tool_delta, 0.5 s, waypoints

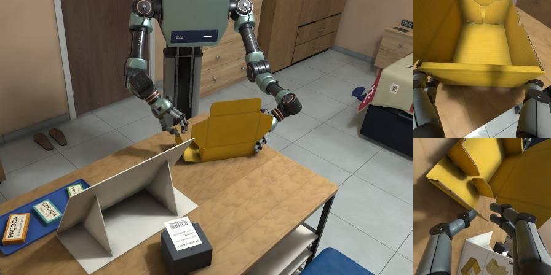R -47 838 1288, 65 71 -26, 66 -70 -25, 23, tips 0 -19 145, 12 21 146, -12 21 147. L 235 924 1390, -74 61 -27, -32 2 95, 126, tips 0 81 141, 12 -90 136, -12 -83 141. Base. Camera 955, 4 56 83, 100 -7 0

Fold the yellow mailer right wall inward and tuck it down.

R544555516499517484503t500497501i500500500m500500500 L499501504500500500500t500486506i500503502m500520508 B500500500
